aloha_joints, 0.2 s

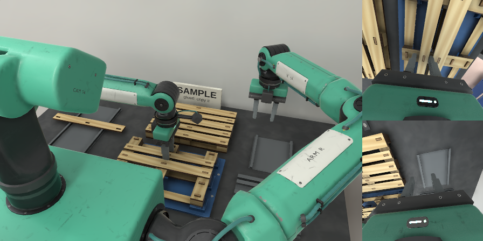R joints 106 39 -108 76 -76 85 34, 701 -300 128, 0 0 -100, 0 -100 0, 45. L joints 91 16 -94 101 90 -86 -6, 517 -29 58, 0 0 -100, -100 1 0, 33. Torso joints 549. Base. Camera -162 -291 731, 76 24 -60, 30 -96 -1
[1.592, 0.275, -1.636, 1.761, 1.576, -1.505, -0.098, 0.30, 1.846, 0.689, -1.891, 1.329, -1.330, 1.485, 0.600, 0.41, 0.549, 0.000, 0.000, 0.000]

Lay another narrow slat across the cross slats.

[1.590, 0.274, -1.638, 1.765, 1.575, -1.504, -0.090, 0.35, 1.847, 0.690, -1.891, 1.331, -1.330, 1.485, 0.601, 0.41, 0.549, 0.000, 0.000, 0.000]
